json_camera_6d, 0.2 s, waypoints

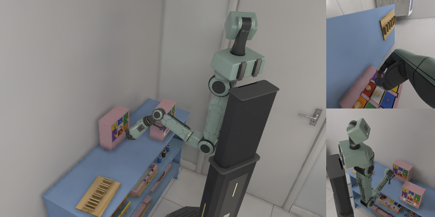R -217 166 1891, -59 17 79, -55 63 -55, 4, tips 20 39 148, 21 71 150, 9 54 76, -14 52 68. Base. Camera 1375, 8 -82 -57
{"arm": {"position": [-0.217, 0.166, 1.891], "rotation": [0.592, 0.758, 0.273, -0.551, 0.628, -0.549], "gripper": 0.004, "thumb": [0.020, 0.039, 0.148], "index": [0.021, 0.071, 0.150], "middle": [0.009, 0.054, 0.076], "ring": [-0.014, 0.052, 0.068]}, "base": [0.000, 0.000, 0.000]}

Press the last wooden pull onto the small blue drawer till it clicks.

{"arm": {"position": [-0.221, 0.148, 1.896], "rotation": [0.550, 0.722, 0.419, -0.514, 0.688, -0.512], "gripper": 0.000, "thumb": [0.022, 0.052, 0.145], "index": [0.024, 0.057, 0.145], "middle": [0.009, 0.054, 0.076], "ring": [-0.014, 0.052, 0.068]}, "base": [0.000, 0.000, 0.000]}
